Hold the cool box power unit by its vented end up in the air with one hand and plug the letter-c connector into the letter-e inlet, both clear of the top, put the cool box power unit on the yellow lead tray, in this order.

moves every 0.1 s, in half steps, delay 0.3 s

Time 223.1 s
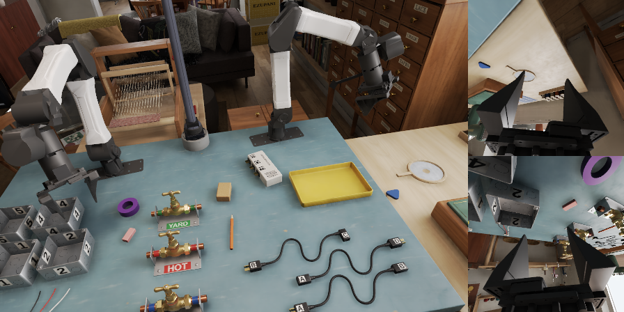C539 R393635371529589464573504568075 L605640474536592486559489580075

hold
L488500486501500502500
L470502463502502506500
L453502431502506506500
L436502401504510505500
L424498380503510501500
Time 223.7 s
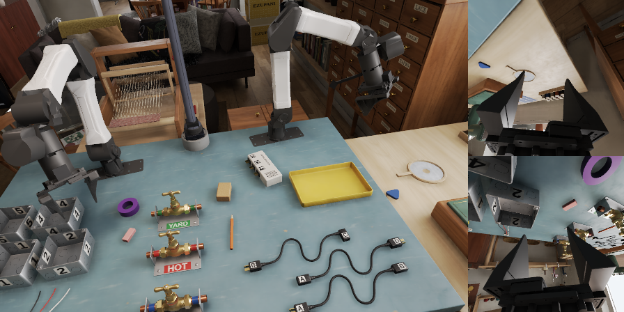C539 R393635371529589464573504568075 L605640473536592486559489580075

L420494366500510496500
L411494364499508492500
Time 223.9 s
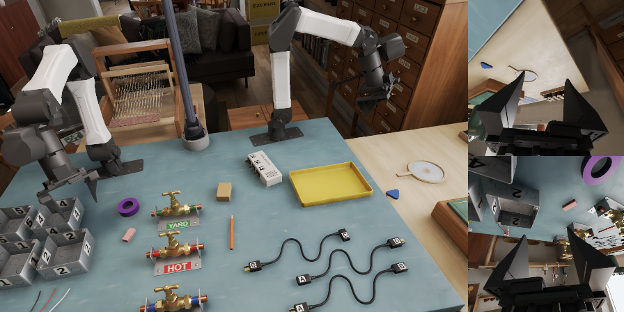C539 R393635371529589464573504568075 L605640470535592485560489579075

L395498368497508493500
L381504376496506491500
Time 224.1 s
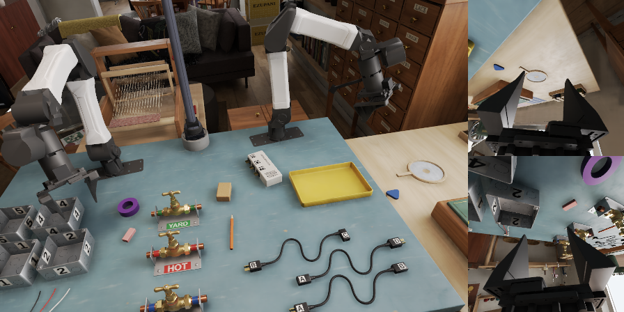C539 R393635371529589464573504568075 L600640461534593484565489575075

L370506386494506490500
L361510401492506490500
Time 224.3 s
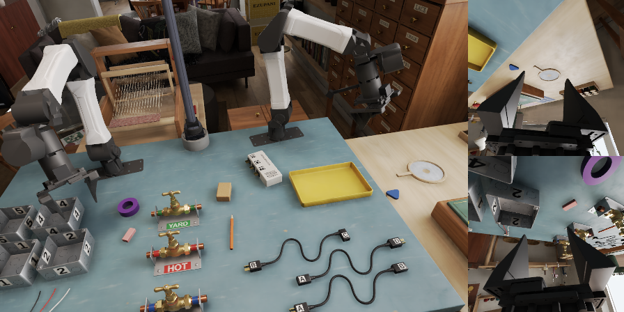C539 R393635371529589464573504568075 L594639450533592482570489571075

L355512412489504489500
L350514427485504489500
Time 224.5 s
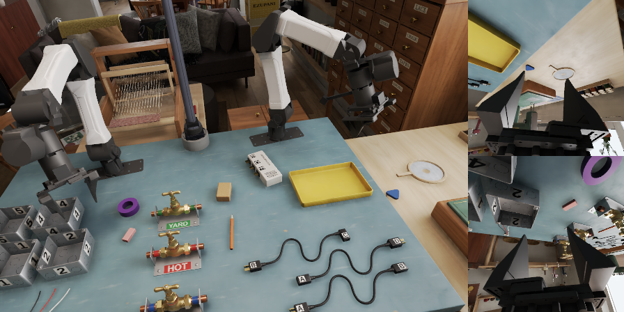C539 R393635371529589464573504568075 L586639439533592479575488566075

L344516440481506490500
L340518457477506492500
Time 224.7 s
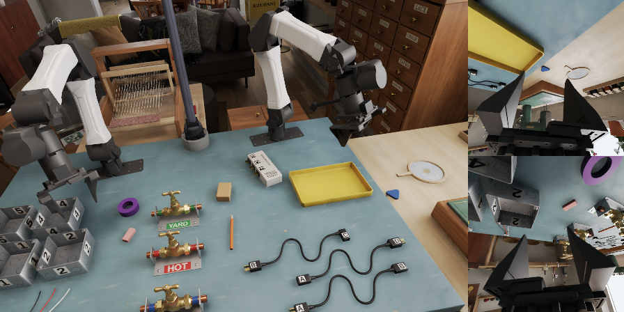C539 R393635371529589464573504568075 L575640430533591476579488561075

L337520471474508493500
L341522484471506497500
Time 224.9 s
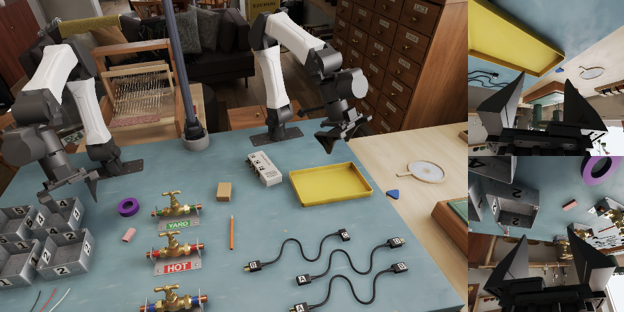C539 R393635371529589464573504568075 L563641424532590472582488556075

L350524498470506499500
L369524507471504503500
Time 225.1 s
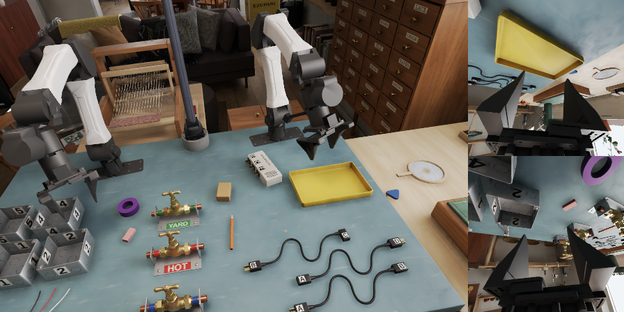C539 R393635371529589464573504568075 L551642420531589466586489550075

L392522511472500505500
L418518511474496506500
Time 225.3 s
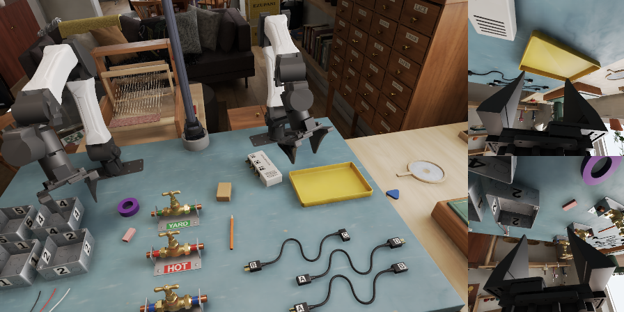C539 R393635371529589464573504568075 L538644418529587460589491544075

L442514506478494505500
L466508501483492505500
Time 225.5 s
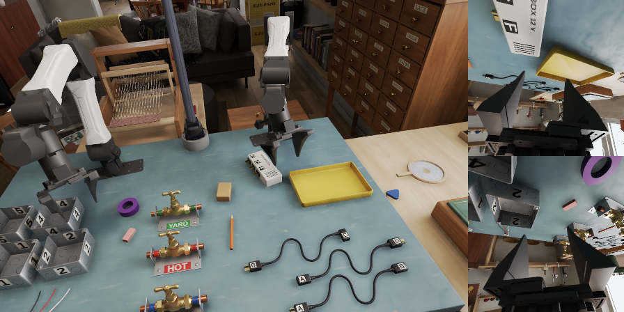C539 R393635371529589464573504568075 L526646419526585454592493539075

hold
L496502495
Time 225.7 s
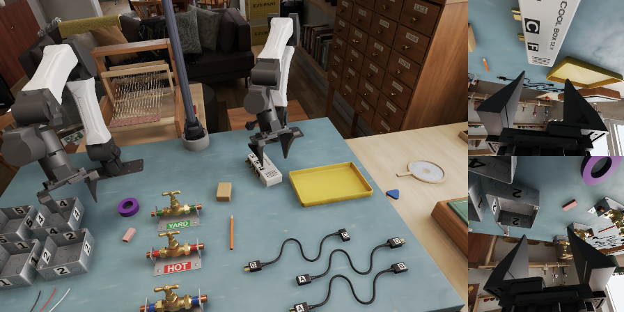C539 R393635371529589464573504568075 L518647420523583449593496536075

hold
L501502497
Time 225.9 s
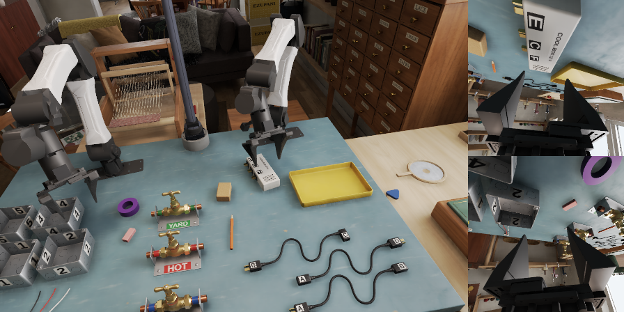C539 R393635371529589464573504568075 L514648421522582446594498535075

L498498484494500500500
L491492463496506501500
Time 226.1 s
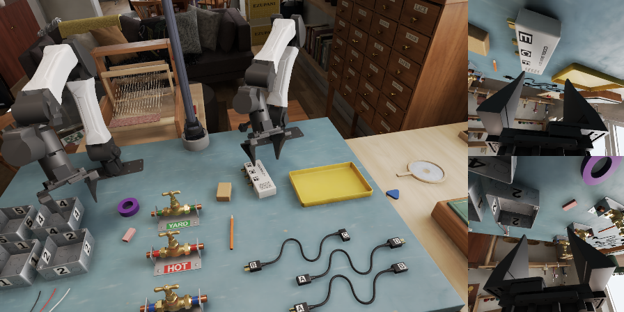C539 R393635371529589464573504568075 L514648421522581445593500537075

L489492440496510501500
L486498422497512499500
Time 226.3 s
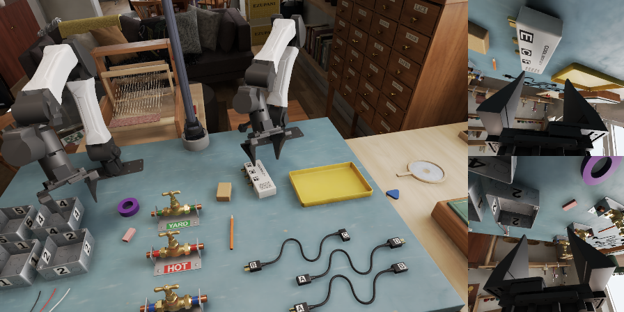C539 R393635371529589464573504568075 L514648421522580445593500538075

L481498404496514500500
L476500393492516501500
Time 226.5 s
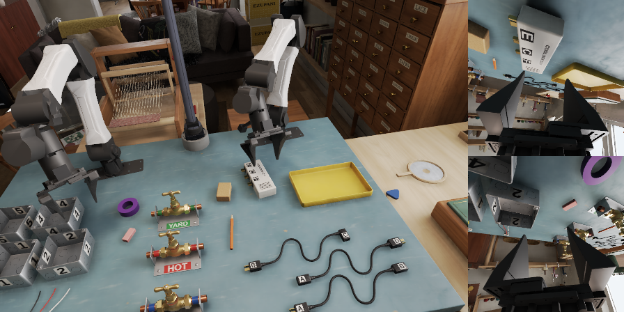C539 R393635371529589464573504568075 L514648420522580444593501538075

L482520406494514500500
L492550437498512501500
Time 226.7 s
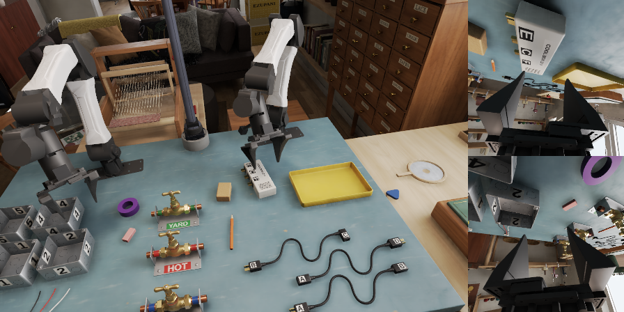C539 R393635371529589464573504568075 L514650417523581447593497537075

L496564463498510501500
L498564479
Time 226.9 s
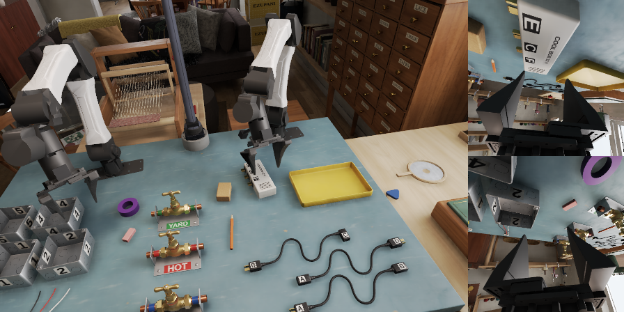C539 R393635371529589464573504568075 L513650412523582447594497535075

L501562491
L500550494
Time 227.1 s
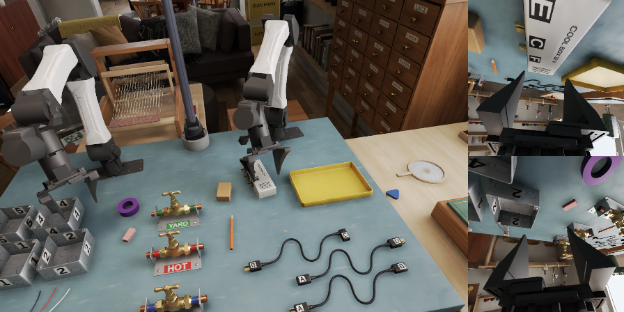C539 R393635371529589464573504568075 L513653407522582447594496533075

L498532490
hold
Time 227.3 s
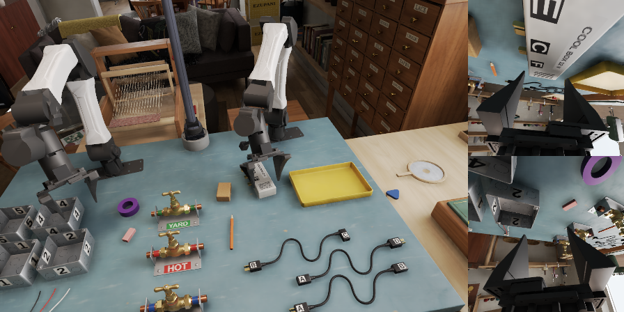C539 R393635371529589464573504568075 L512657405521581446595496532075

L499512492
L500510496500504500460
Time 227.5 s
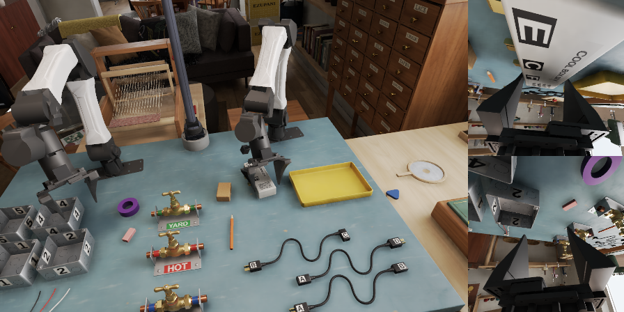C539 R393635371529589464573504568075 L513661406521582447595495531075

L502512499502502499460
L503512503504502500460
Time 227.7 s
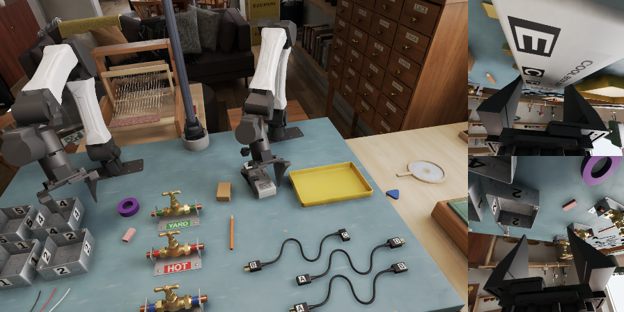C539 R393635371529589464573504568075 L513662405521581445595496531075

L504514505504502499490
L504514505504502499490
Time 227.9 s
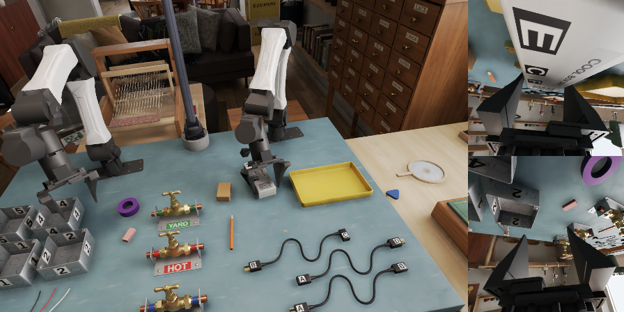C539 R393635371529589464573504568075 L512662404520581444595497531066

L504514505504502499490
hold
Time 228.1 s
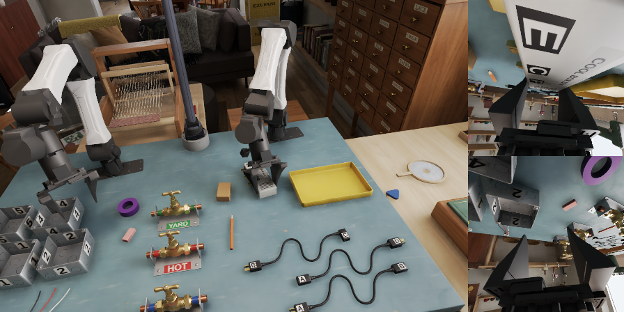C539 R393635371529589464573504568075 L512662404520580444595497531056

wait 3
R522482511497496497500 L498478494498506501500
R542468524496492495500 L493446488494512502500
R566466547498486494500 L487426488493526503500
R588466568500482494500 L479412491492542501500
R607466573496478491500 L469420493490558502500
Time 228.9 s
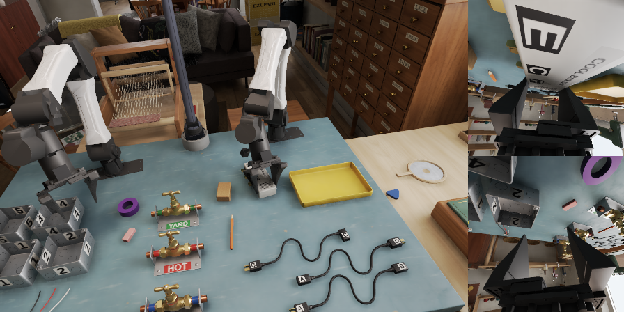C539 R393635372529589464573504568075 L512662404520580444595498530056

R619468571494478490500 L464446502492572501500
R621476570494478490500 L460472514496584500500
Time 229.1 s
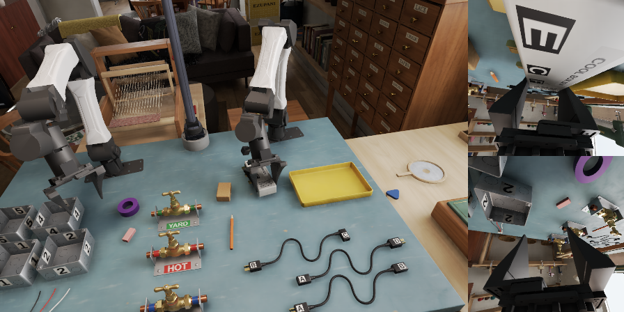C539 R398633374532588465569504572075 L512659405518581444596497526056

R614484568496480489500 L459484521499590498500
R599490557496486489500 L461494533503594497500
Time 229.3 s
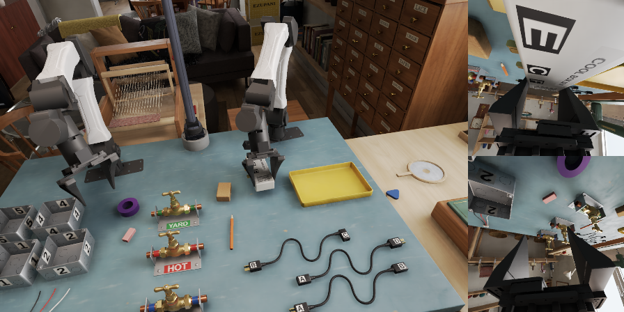C539 R407630378537586465563504577075 L510654404511579440599499516056

R583494544496492491500 L463500541503596497500
R564498530497496493500 L461500544503598497500
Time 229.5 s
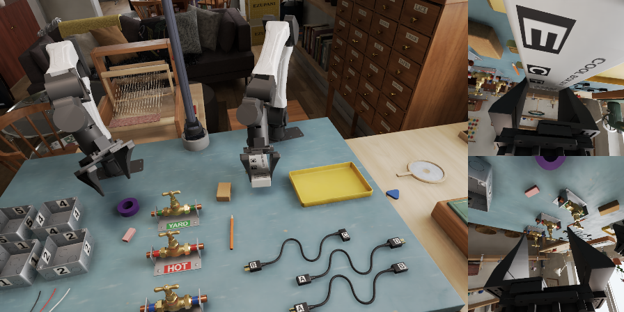C539 R416628384543584468556503583075 L508652405501579438600499500056

R546502518496500495500 L461500548501598497500
R529504508 L460492544497598499500
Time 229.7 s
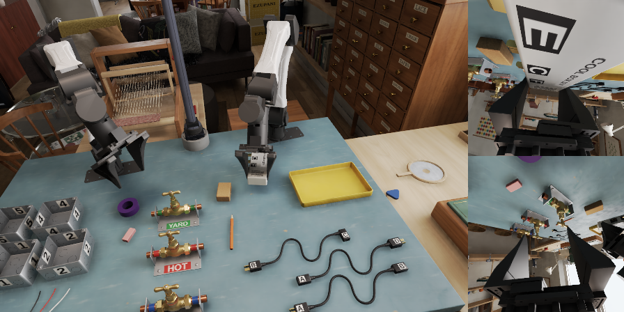C539 R424627389547583470550502586075 L505652407490580440598498480056

L458482536494598502500
L460482535494598502500
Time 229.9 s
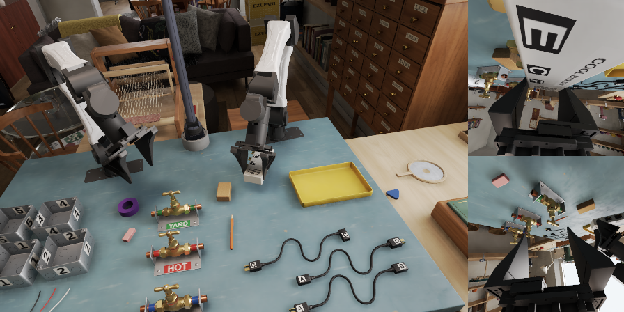C539 R430626392550582472547502588075 L502652410476580445590497457056

L463486536494598502500
R501508497500504500500 L464488540493598505500
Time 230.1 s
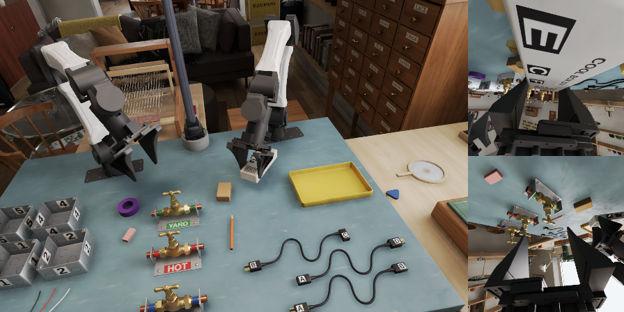C539 R431626393550582471547502588075 L500651412469581450583497444056

L465492542493598505500
L472508552498594505500
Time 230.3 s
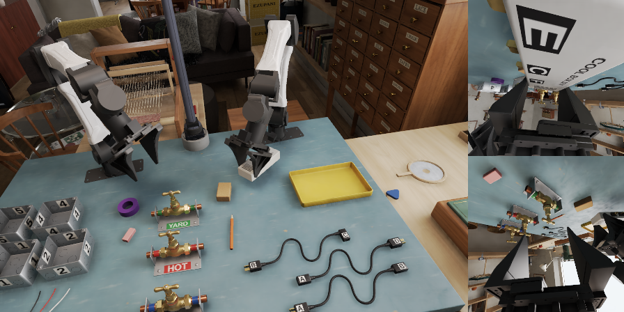C539 R432626393550581471548502588075 L499652414460581457570497429056

L475526562502588506500
L478538552500576504500
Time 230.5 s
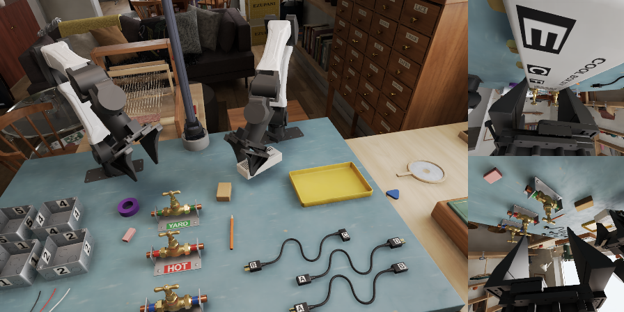C539 R432626393550581470548502587075 L497652418452581467554498416056

L480546536496562506500
L485550528496548506500
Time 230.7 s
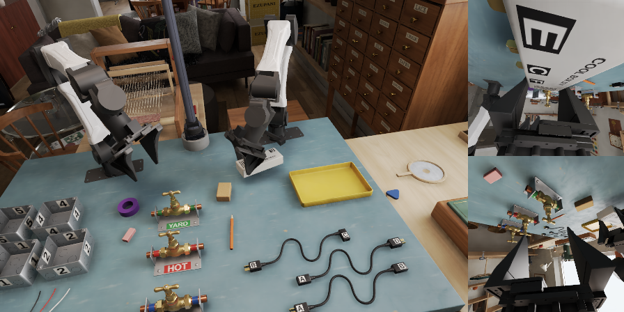C539 R432626393550581470548502587075 L495653421446581477537498407056

L491550521498534505500
L491534510
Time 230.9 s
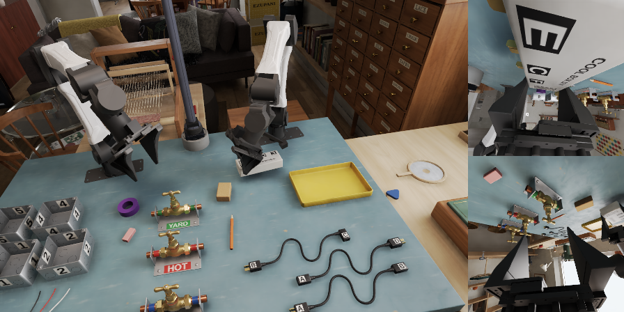C539 R432626393550581470548502587075 L494656424443581487521499402056

hold
hold
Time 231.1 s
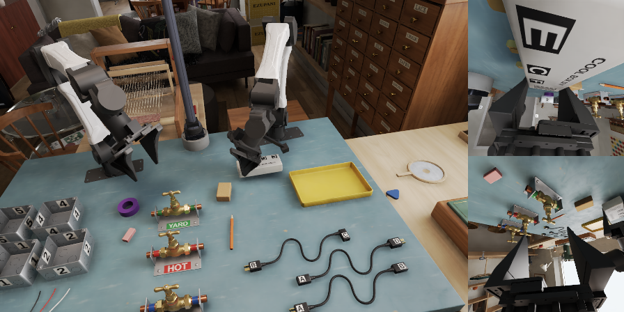C539 R432626393550581470548502587075 L494660427443582494511500401056

hold
L491512495493508505519
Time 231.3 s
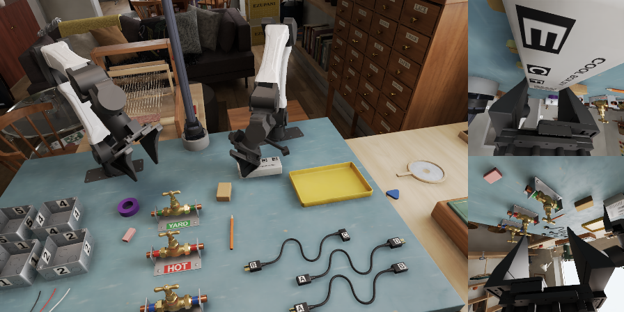C539 R432626393550581470548502587075 L494661428442581496507501400056

hold
hold
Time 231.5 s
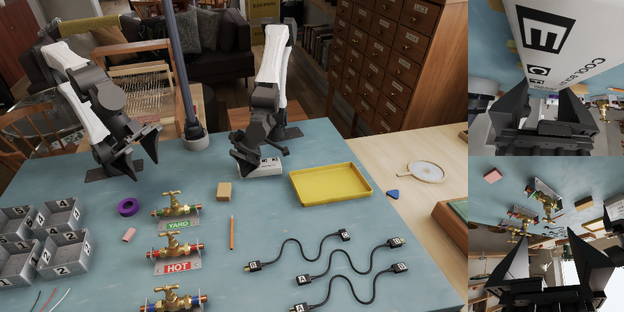C539 R432626393550581470548502587075 L494661428442581497506500400056

hold
hold
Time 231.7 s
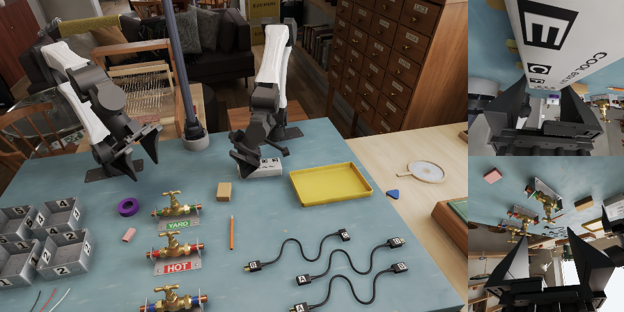C539 R432626393550581470548502587075 L494662428441581496506499400074

hold
L495490504
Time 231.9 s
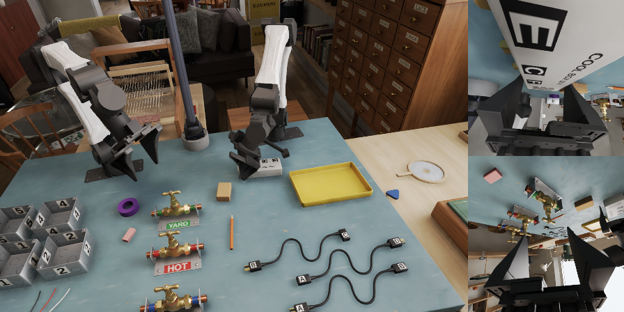C539 R432626393550581470548502587075 L494662427441581495505498400075

L494456507
L498422505503498503500
L502390499506490504500
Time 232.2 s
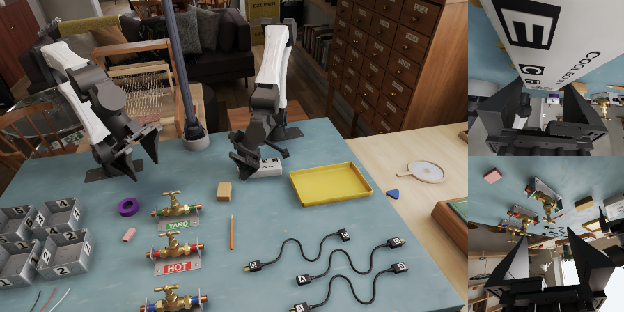C539 R432626393550581470548502587075 L494662427441581495505497400075

L520382470502472506500
L551408440500450504500
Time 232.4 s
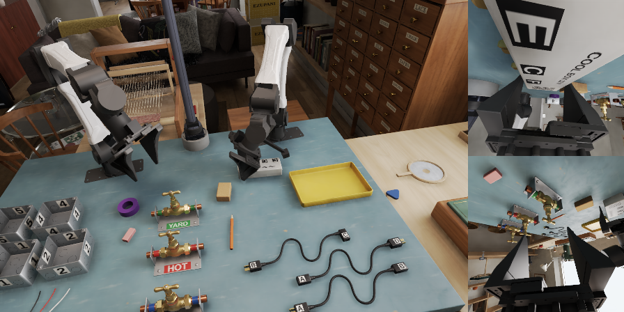C539 R432626393550581470548502587075 L494662428441581496505498400075

R514504503499500498500 L586446420503428503500
R542498513498494494500 L609474406504414505500
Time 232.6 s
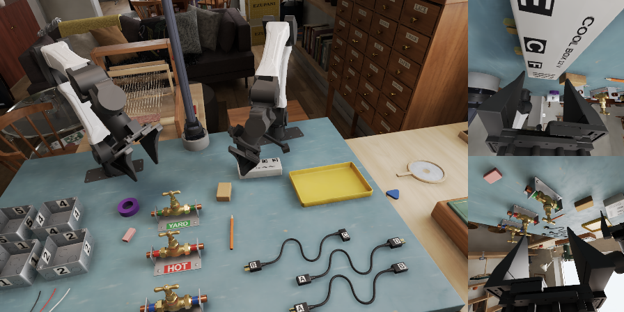C539 R432626393550581470548502587075 L494654426441580494506496400075

R570500530497488493500 L615484395503406507500
R597512549497480493500 L618488381499402509500
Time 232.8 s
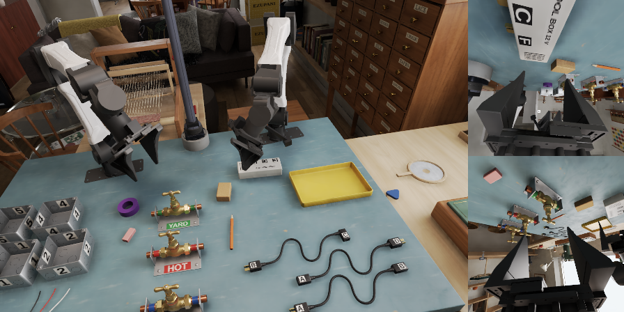C539 R432626393550581470548502587075 L497646421441579486516494401075

R617524561498476490500 L619486368493400509500
R635534566497474486500 L619484357489398509500
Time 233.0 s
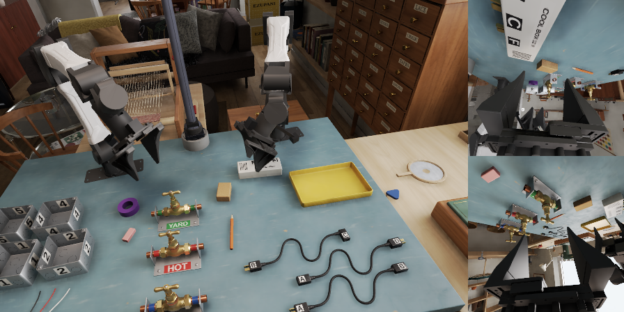C539 R433626394551581471547502588075 L504645416444579476535497406075

R645544571496474484500 L620484353485398506500
R651552575497472482500 L621488352484396504500
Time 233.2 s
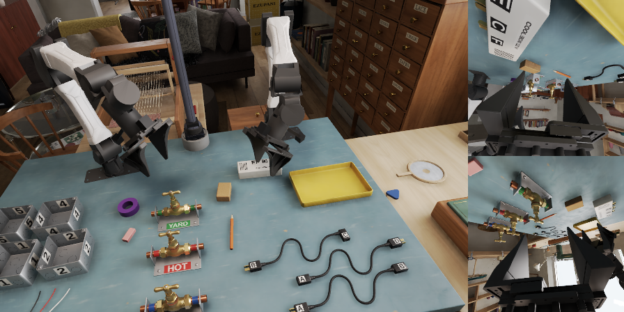C539 R440626398554580475540502592075 L512646410449579466555499416075

R656558577498472479500 L625492350482394503486
R659562578499470477500 L630496353482392503500
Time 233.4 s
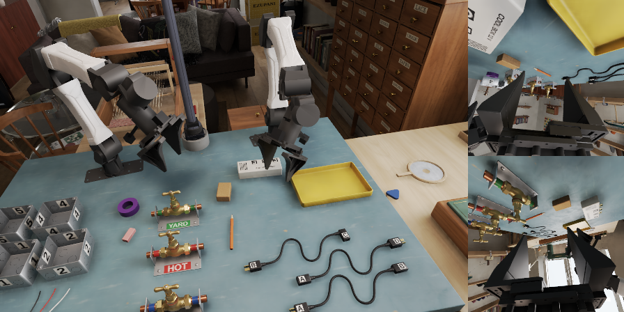C539 R449628404558579480532501595075 L520646402456578455572500430075

R662556575498468473500 L634496356479392502478
R664544563494466470500 L630496363479396502500
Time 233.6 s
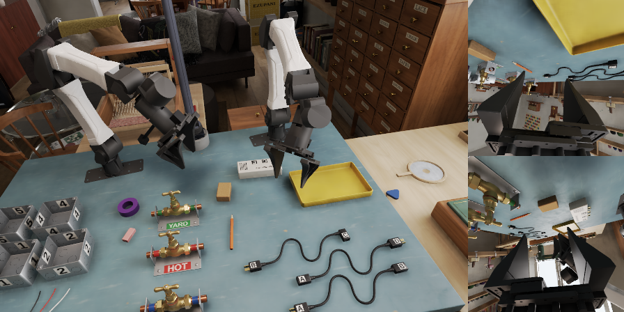C539 R459632411561578485523500597075 L528646394466577446585500447075

R651534553494468470500 L622492375478404500485
R635526545494472470500 L607490390481414501500
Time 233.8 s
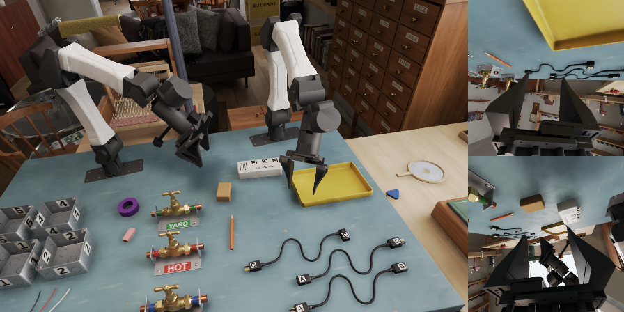C539 R469637417565575491515499599075 L535648385479576439594500467050

R616512535495476472500 L591490410483428500500
R597502528496480474500 L574492427485440500500
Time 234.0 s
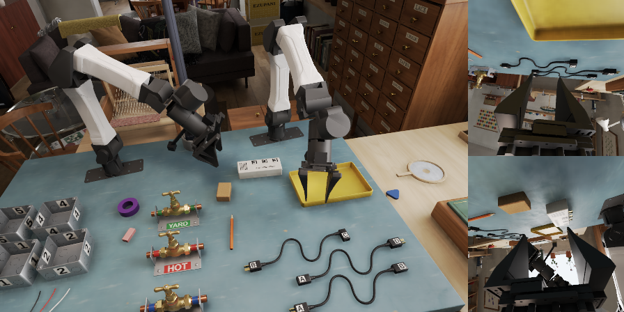C539 R480643423568573497506499600075 L545649375496574433600499493031

R575494519 L558492446487454501500
hold
